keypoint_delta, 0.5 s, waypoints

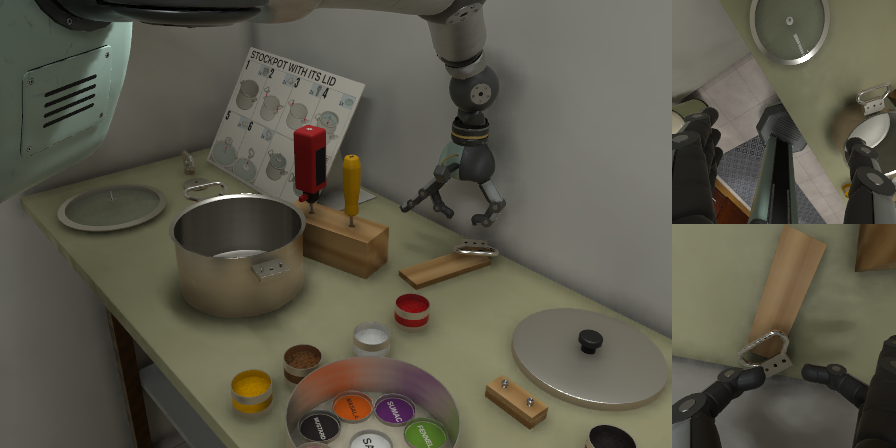R 219 517 976, 1 100 -1, -83 2 56, 33, tips 0 -27 129, 23 100 132, 0 24 131, -23 99 132. L -431 295 973, -1 100 0, 100 1 8, 126, tips 0 76 145, 23 -74 147, 0 -74 147, -23 -74 147. Base. Camera 588, 0 47 88, 100 0 0

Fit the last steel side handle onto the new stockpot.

R490520490499500519501500481t500503500i500503497m500496500r500503497 L499500500 B500500500
